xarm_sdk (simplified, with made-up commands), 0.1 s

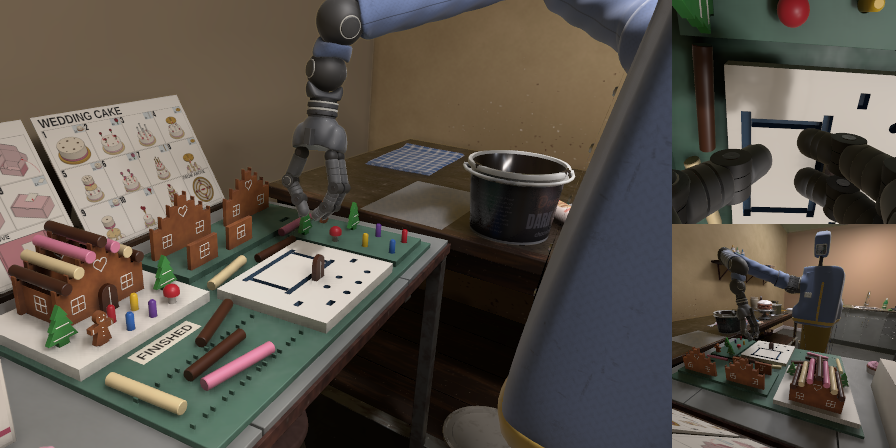R 702 -199 127, -9 23 -97, -98 -19 5, 16, tips 0 -20 177, 15 18 178, -15 19 178. Camera 13 620 503, 57 -74 -36, -78 -62 4
arm.set_servo_cartesian([702.2, -198.6, 126.6, 177.2, 13.7, -79.9])
arm.set_gripper_position(90)
arm.move_thumb(0.0, -20.0, 176.5)
arm.move_index(15.2, 18.5, 178.0)
arm.move_middle(-15.2, 18.6, 178.0)

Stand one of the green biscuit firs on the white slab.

arm.set_servo_cartesian([742.1, -235.9, 128.3, 177.9, 19.3, -79.8])
arm.set_gripper_position(122)
arm.move_thumb(0.0, -23.0, 176.5)
arm.move_index(15.2, 21.5, 178.0)
arm.move_middle(-15.2, 21.5, 178.0)
